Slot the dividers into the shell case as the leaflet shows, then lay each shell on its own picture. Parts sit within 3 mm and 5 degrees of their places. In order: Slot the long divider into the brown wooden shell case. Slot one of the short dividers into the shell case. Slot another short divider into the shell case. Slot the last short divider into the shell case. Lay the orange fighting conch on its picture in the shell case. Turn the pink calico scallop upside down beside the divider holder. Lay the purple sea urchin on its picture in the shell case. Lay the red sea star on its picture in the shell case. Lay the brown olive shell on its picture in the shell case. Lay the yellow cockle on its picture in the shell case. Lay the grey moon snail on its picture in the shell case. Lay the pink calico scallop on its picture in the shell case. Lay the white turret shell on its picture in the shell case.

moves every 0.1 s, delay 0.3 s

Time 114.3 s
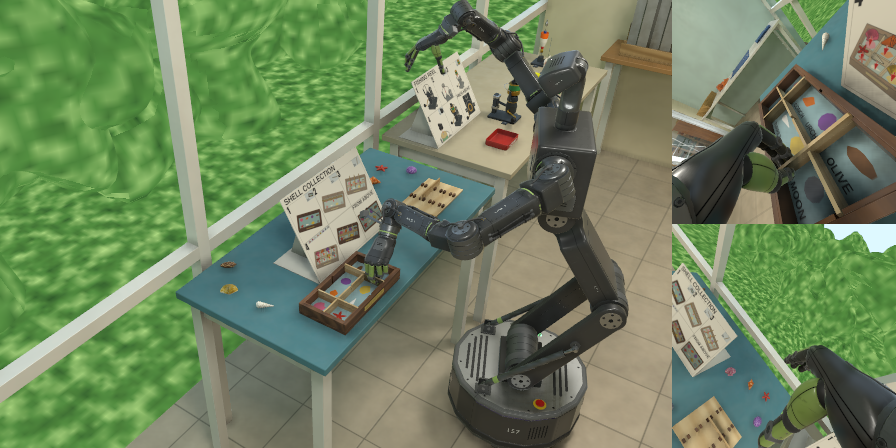C535 R581723791500600500403500524096t515488623i521606624m504606625r487607622l472604602e655716825 L536842655508599487556506583001t515462625i524446626m506446626r490458557l478459552e595781624

Lt501495499i499503499m500502499
Lt500501500i500501500m500501500
Lt500502500i500498500m500498500
Lt500504500i500496500m500496500
Lt500506500i500492500m500493500r500500502l500500502
Lt500504500i500494500l500501504
Li500497500m500497500r500502506
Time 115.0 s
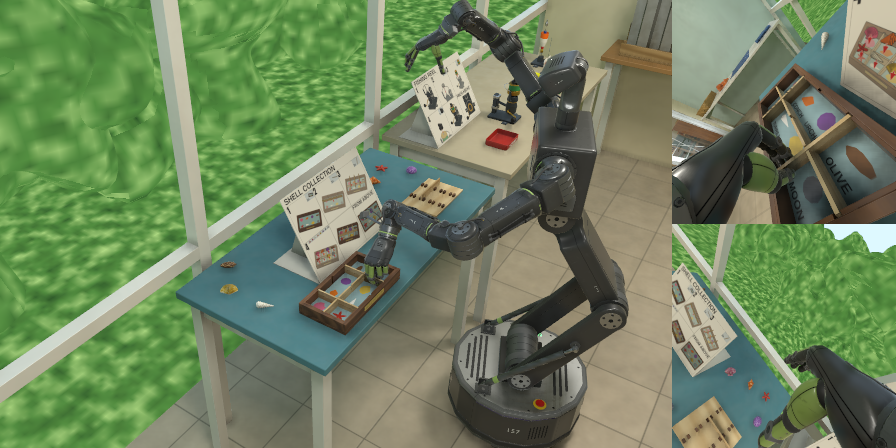C535 R581723791500600500403500524096t515488623i521606624m504606625r487607622l472604602e655716825 L536842655507599487556507583003t515463625i524445626m506445626r490458557l478459552e595781624

Ll500500503
L501494499t500499500r500500503l500500502
L501488499r500500502e498492499
L501478500r500500502l501500501
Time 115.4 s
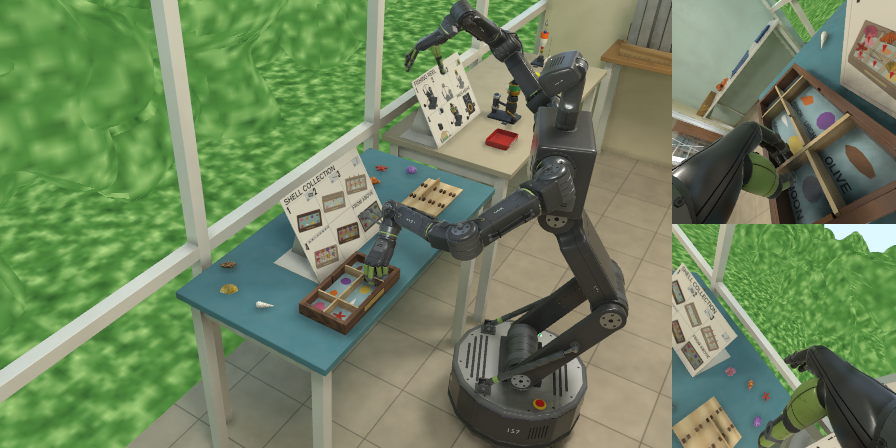C535 R581723791500600500403500524096t515488623i521606624m504606625r487607622l472604602e655716825 L536842655508599487556506583014t515468625i524439626m506439626r490458560l478460556e595781624

L501469500l501500501
L501468500r500500502
L501474500l500501501
L501482500
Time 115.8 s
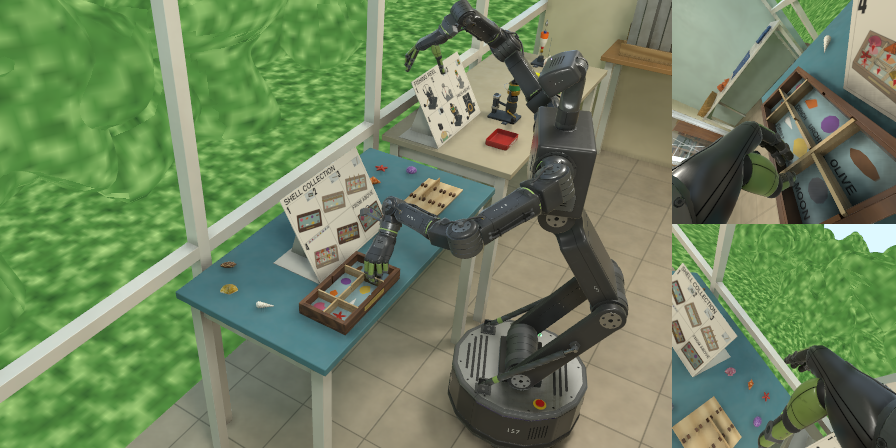C535 R581723791500600500403500524096t515488623i521606624m504606625r487607622l472604602e655716825 L536837655507599487556507583013t515467625i524439626m506439626r490459564l478460558e595778623

L500488500l500501501
L500493500
hold
hold
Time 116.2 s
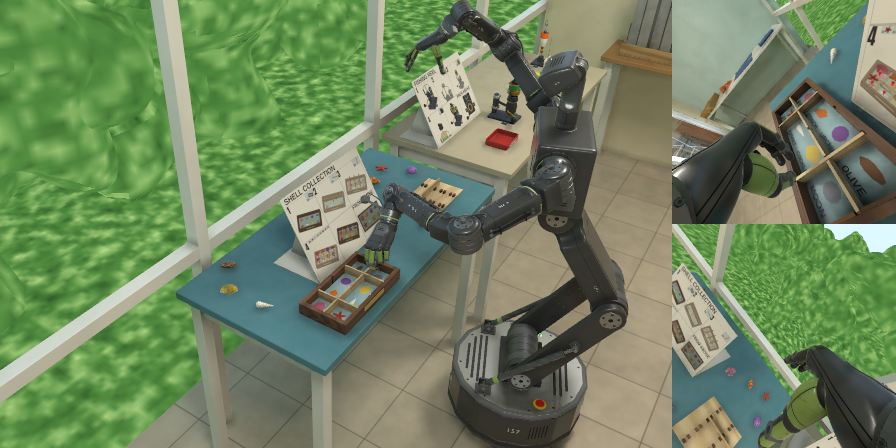C535 R581723791500600500403500525096t515488623i521606624m504606625r487607622l472604602e655716825 L536826655507599487556507583013t515467625i524439626m506439626r490459566l478461559e594774622

hold
B503503500
B507509500
B513516500
B518523500
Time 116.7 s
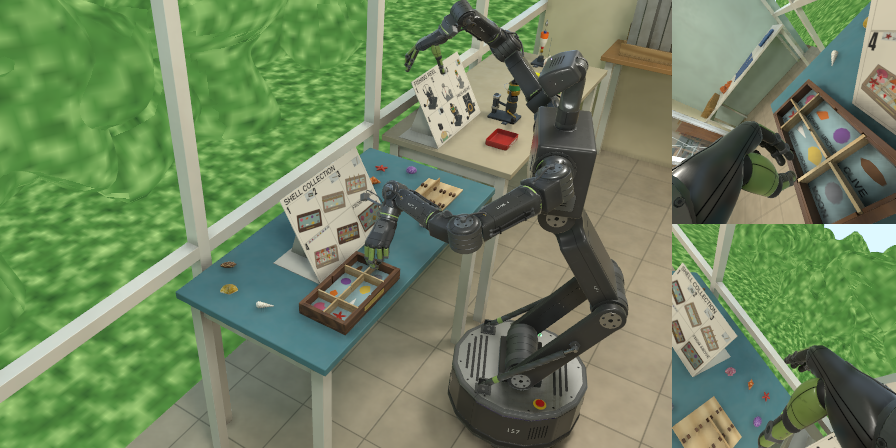C535 R581723791500600500403500525096t515488623i521606624m504606625r487607622l472604602e655716825 L536825655508599487556506583013t515467625i524439626m506439626r490459566l478461559e594774622

B523529500
B527534500
B531539500
B534544499
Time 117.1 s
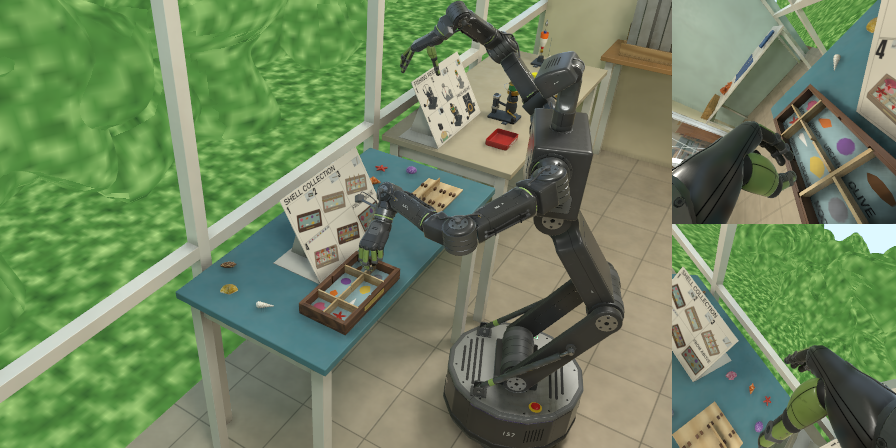C535 R575723787499600500403499524096t515488623i521606624m504606625r487607622l472604602e648716820 L530824651507599487556507583013t515467625i524439626m506439626r490459566l478461559e587774617

B537547499
B540550500
B542552500
B543554500
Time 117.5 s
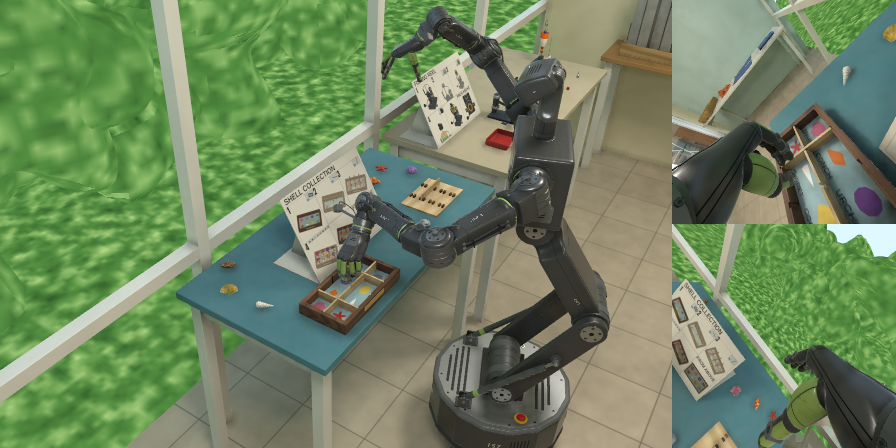C535 R557724773500600500403500525096t515488623i521606624m504606625r487607622l472604602e631716807 L512825637508599487556507583013t515467625i524439626m506439626r490459566l478461559e570774604

B543555500
B543554499
B542553499
B541551500
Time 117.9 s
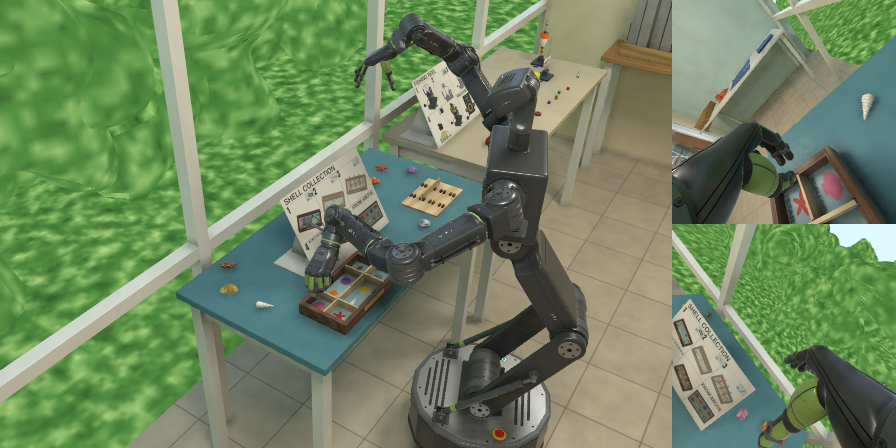C535 R534724755500600500403500525096t515488623i521606624m504606625r487607622l472604602e608716789 L489825619508599487556506583013t515467625i524439626m506439626r490459566l478461559e547774586

B538548500
B535544500
B532541500
B529536500
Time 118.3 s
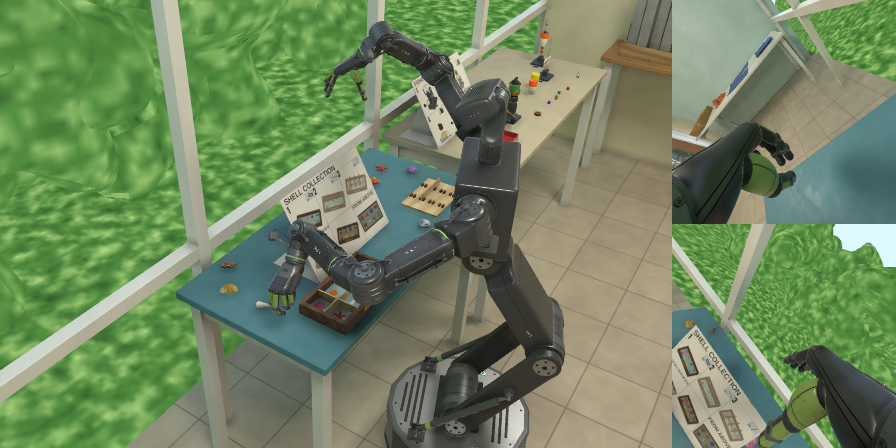C535 R510723737500600500403500525096t515488623i521606624m504606625r487607622l472604602e585716771 L465825601508599487556506583013t515467625i524439626m506439626r490459566l478461559e523774568

B524530499
B520524500
B515519500
B509512500
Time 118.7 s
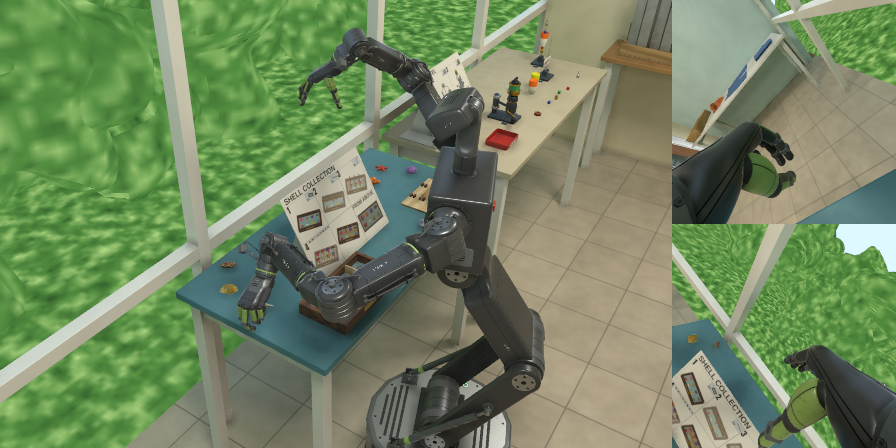C535 R492723722500600500403500525096t515488623i521606624m504606625r487607622l472604602e566716757 L446825587508599487556506583013t515467625i524439626m506439626r490459566l478461559e505774554

B504505500
hold
hold
hold
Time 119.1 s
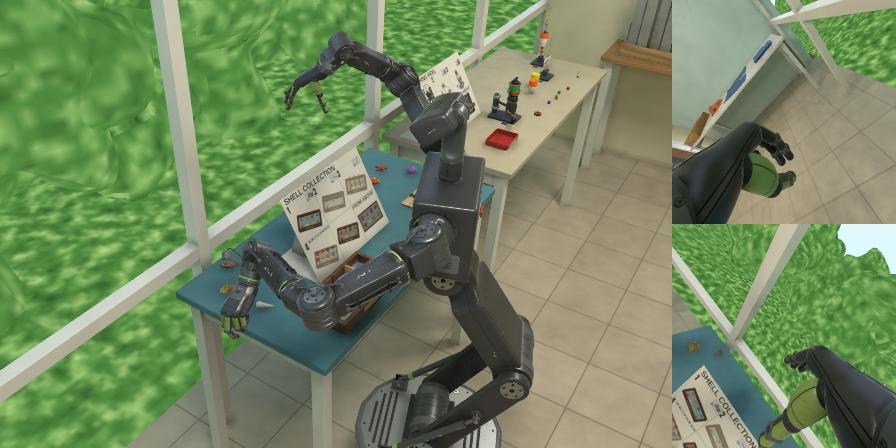C535 R483724716500600500403500525096t515488623i521606624m504606625r487607622l472604602e558716751 L437825580508599487556506583013t515467625i524439626m506439626r490459566l478461559e496773547

hold
hold
hold
hold
